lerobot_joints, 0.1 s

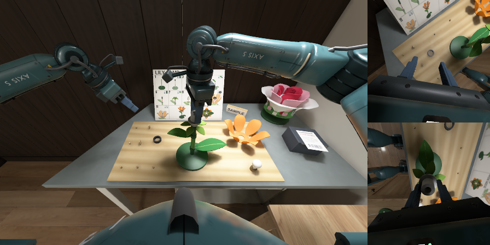R joints 103 21 -88 94 -77 96 -28, 439 -40 253, 0 1 -100, 98 21 0, 40. L joints 95 57 -82 103 -82 73 -5, 513 206 246, 29 -37 -88, -77 -64 1, 55. Torso joints 429. Base. Head 0 42. Camera 113 0 514, 74 0 -67, 0 -100 0
{"right_j1.pos": 103.3, "right_j2.pos": 21.0, "right_j3.pos": -87.5, "right_j4.pos": 93.9, "right_j5.pos": -76.7, "right_j6.pos": 96.1, "right_j7.pos": -27.9, "right_grip.pos": 36, "left_j1.pos": 94.8, "left_j2.pos": 57.4, "left_j3.pos": -82.5, "left_j4.pos": 102.6, "left_j5.pos": -82.0, "left_j6.pos": 72.9, "left_j7.pos": -4.7, "left_grip.pos": 50, "t1.pos": 429.0, "forward.pos": 0.0, "left.pos": 0.0, "turn_left.pos": 0.0, "pan.pos": 0.1, "tilt.pos": 42.0}

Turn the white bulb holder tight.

{"right_j1.pos": 101.4, "right_j2.pos": 20.7, "right_j3.pos": -85.2, "right_j4.pos": 93.5, "right_j5.pos": -78.3, "right_j6.pos": 97.9, "right_j7.pos": -58.1, "right_grip.pos": 36, "left_j1.pos": 94.8, "left_j2.pos": 57.4, "left_j3.pos": -82.5, "left_j4.pos": 102.6, "left_j5.pos": -82.0, "left_j6.pos": 72.9, "left_j7.pos": -4.7, "left_grip.pos": 50, "t1.pos": 429.0, "forward.pos": -0.1, "left.pos": 0.1, "turn_left.pos": 0.0, "pan.pos": 0.1, "tilt.pos": 41.9}
